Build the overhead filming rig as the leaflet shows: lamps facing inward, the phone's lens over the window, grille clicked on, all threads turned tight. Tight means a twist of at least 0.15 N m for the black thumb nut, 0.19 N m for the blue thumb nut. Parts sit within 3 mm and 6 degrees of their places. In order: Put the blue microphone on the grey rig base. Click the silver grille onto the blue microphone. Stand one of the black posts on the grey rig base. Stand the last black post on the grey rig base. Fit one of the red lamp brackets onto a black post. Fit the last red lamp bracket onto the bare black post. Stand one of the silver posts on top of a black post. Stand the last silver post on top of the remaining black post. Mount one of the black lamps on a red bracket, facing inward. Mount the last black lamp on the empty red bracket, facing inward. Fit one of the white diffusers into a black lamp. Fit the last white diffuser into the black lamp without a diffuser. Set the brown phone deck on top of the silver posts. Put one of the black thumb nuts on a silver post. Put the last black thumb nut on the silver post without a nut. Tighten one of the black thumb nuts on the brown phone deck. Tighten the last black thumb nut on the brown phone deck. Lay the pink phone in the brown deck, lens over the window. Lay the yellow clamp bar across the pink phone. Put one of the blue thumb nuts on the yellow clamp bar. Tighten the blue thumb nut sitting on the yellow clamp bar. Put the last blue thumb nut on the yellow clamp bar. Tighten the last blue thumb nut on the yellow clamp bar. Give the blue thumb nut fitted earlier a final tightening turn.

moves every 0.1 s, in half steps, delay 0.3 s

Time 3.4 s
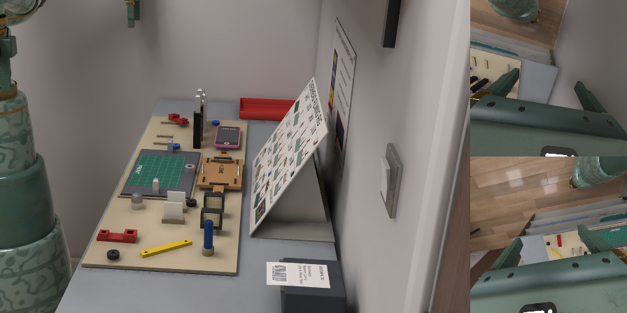C523 R388603552500600500502500600110e386562623 L422614789500600500501500600110e356573766

hold
B502496499
B506486498
B512473497
B517461495
B520451493
R502504493 B523446492
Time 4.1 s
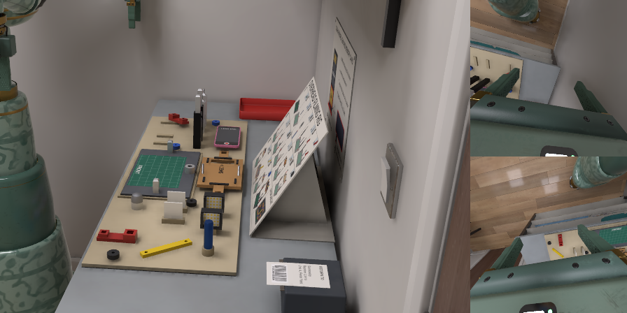C523 R389602549501600499502501600110e387562621 L424614786500600499501501600110e357573764

B524445493
B522448493
B519454494
B516464495
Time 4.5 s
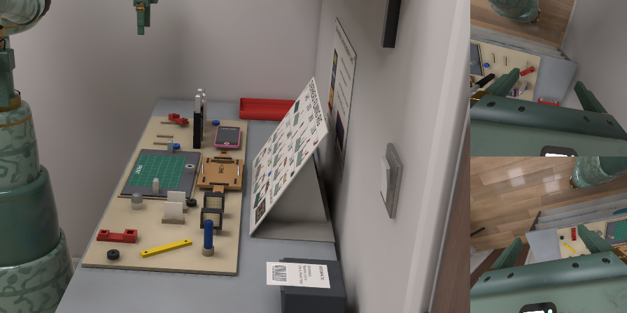C523 R395603525500600500504500600110e394562600 L435614762500600500503500600110e366573744

B510476497
hold
hold
hold
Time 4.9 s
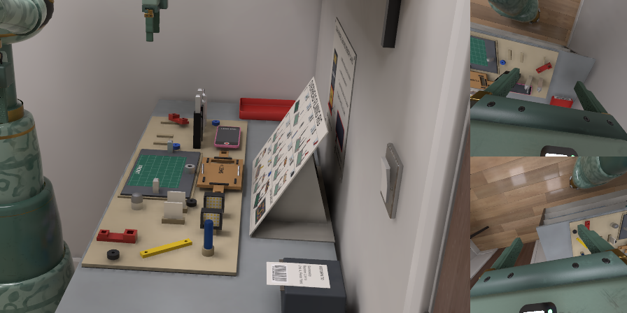C523 R400603506500600500506500600110e400562580 L444614742499600500505500600110e375573724

hold
hold
hold
hold
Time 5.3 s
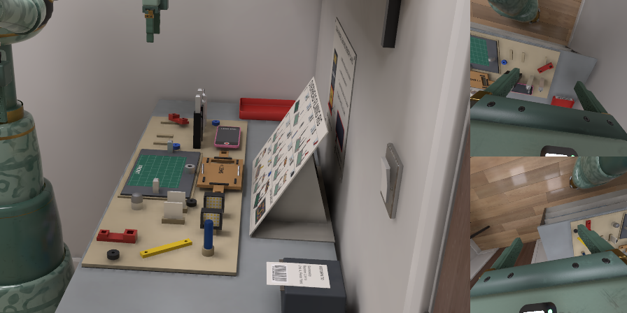C523 R400602507501600500506500600110e401562577 L444614742500600500505500600110e376573721

hold
hold
L507496496
L521490487501502496500
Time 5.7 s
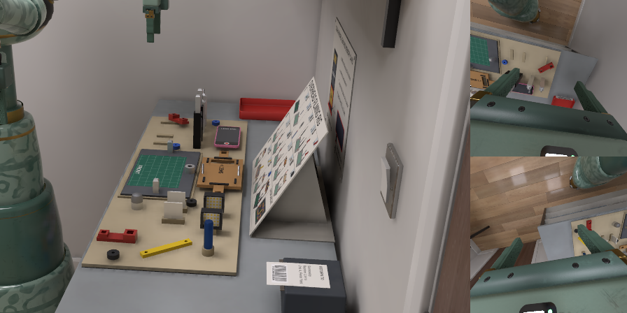C523 R400603506500600500506500600110e401562577 L444614741500600500505500600110e376573721

L536484477499504492500e512496511
L552474465500508487500e519492519
L565466454499510484500e527488518
L575460440498512482500e536486519
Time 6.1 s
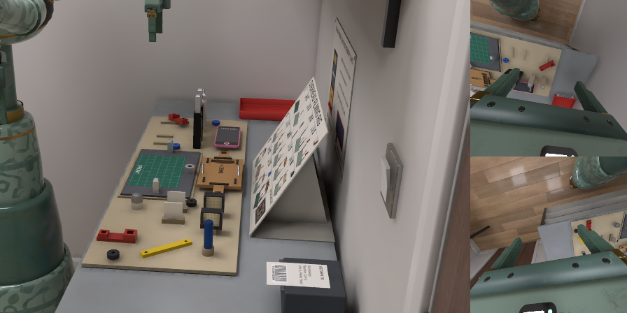C523 R400603506500600500506500600110e401562577 L447613740502600500506500600110e378573721

L580454426497512480500e542482524
L578450414495514479500e545478527
L571450406493516479500e546472531
L560454403494518483500e550468534
